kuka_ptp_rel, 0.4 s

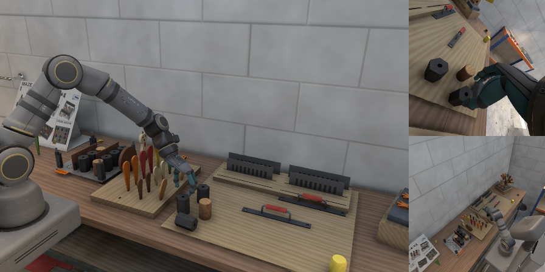R joints 14 35 -19 101 -39 43 105, 406 -313 102, 0 0 -100, -27 -96 0, 50, tips 12 8 105, 18 70 105, 3 70 105. Torso joints 583. Base. Camera -409 -761 657, 84 39 -38, 42 -91 1

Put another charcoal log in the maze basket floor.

PTP_REL {A1 -0.20, A2 2.90, A3 -0.36, A4 0.56, A5 -0.29, A6 -3.26, A7 2.45}
GRIP(48.6)
SET_thumb({thumb_x 0.0, thumb_y 2.1, thumb_z 0.0})
SET_index({index_x 0.0, index_y -1.5, index_z 0.0})
SET_middle({middle_x 0.0, middle_y -1.5, middle_z 0.0})
